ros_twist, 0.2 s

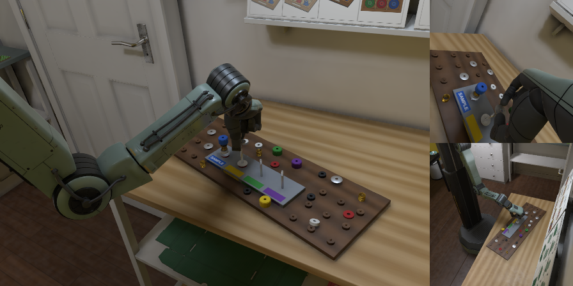R 624 29 901, 0 0 -100, 79 61 1, 9, tips 23 36 129, 24 74 131, 8 53 78, -13 51 69. Base. Camera 142 -632 1473, 43 70 -57, 80 -58 -12

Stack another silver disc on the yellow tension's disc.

twist: {linear: {x: 0.000, y: -0.002, z: -0.008}, angular: {x: 0.00, y: 0.00, z: 0.00}}
gripper: {position: 0.000}
thumb: {thumb_x: 0.000, thumb_y: 0.000, thumb_z: 0.000}
index: {index_x: 0.000, index_y: 0.000, index_z: 0.000}
middle: {middle_x: 0.000, middle_y: 0.000, middle_z: 0.000}
ring: {ring_x: 0.000, ring_y: 0.000, ring_z: 0.000}
cmd_vel: {linear: {x: 0.000, y: 0.000}, angular: {z: 0.00}}
